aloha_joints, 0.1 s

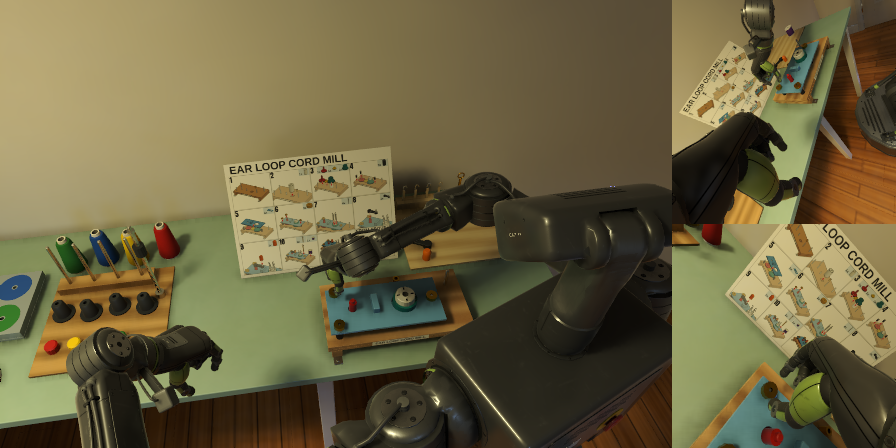R joints 83 -1 -93 91 47 -94 100, 472 102 887, 0 1 -100, 99 -15 -1, 18, tips 14 23 124, 16 70 125, 6 43 74, -10 41 66, -21 40 59. L joints 77 99 -69 103 126 -80 -62, 332 432 996, -1 -1 -100, -40 92 0, 25, tips 15 -19 125, 15 -74 125, 7 -44 74, -10 -40 66, -21 -39 60. Torso joints 379. Base. Camera -144 405 1770, 63 -32 -71, -48 -88 -3
[1.348, 1.721, -1.201, 1.792, 2.208, -1.402, -1.081, 0.26, 0.015, -0.019, 0.125, 0.015, -0.074, 0.125, 0.007, -0.044, 0.074, -0.010, -0.040, 0.066, -0.021, -0.039, 0.060, 1.448, -0.011, -1.615, 1.585, 0.814, -1.634, 1.750, 0.19, 0.014, 0.023, 0.124, 0.016, 0.070, 0.125, 0.006, 0.043, 0.074, -0.010, 0.041, 0.066, -0.021, 0.040, 0.059, 0.379, 0.000, 0.000, 0.000]

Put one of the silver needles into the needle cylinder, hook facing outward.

[1.350, 1.721, -1.198, 1.791, 2.208, -1.407, -1.078, 0.26, 0.015, -0.019, 0.124, 0.015, -0.074, 0.125, 0.007, -0.044, 0.074, -0.010, -0.040, 0.065, -0.022, -0.039, 0.059, 1.521, -0.011, -1.547, 1.598, 0.887, -1.691, 1.716, 0.13, 0.015, 0.027, 0.124, 0.016, 0.065, 0.125, 0.006, 0.044, 0.074, -0.010, 0.041, 0.066, -0.021, 0.040, 0.059, 0.378, 0.000, 0.000, 0.000]
